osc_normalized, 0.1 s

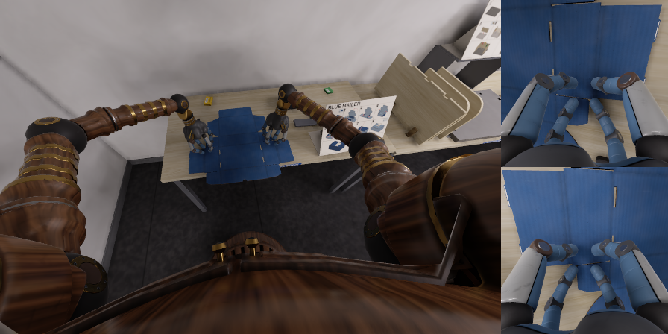R 703 -226 27, -20 20 -96, 73 69 -1, 42, tips 0 -30 179, 31 0 179, 0 31 179, -33 0 179. L 703 158 25, -21 -20 -96, -72 70 1, 42, tips 0 31 178, 30 0 179, 0 -31 179, -30 -2 179. Base. Camera 103 -11 810, 49 -7 -87, -15 -99 0

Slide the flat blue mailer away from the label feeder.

[-0.061, 0.039, 0.004, 0.000, 0.000, 0.000, 0.57, 0.000, 0.000, 0.000, 0.000, 0.000, 0.000, 0.000, 0.000, 0.000, 0.000, 0.000, 0.000, -0.061, 0.037, 0.000, 0.000, 0.000, 0.000, 0.58, 0.000, 0.000, 0.000, 0.000, 0.000, 0.000, 0.000, 0.000, 0.000, 0.000, 0.000, 0.000, 0.000, 0.000, 0.000]
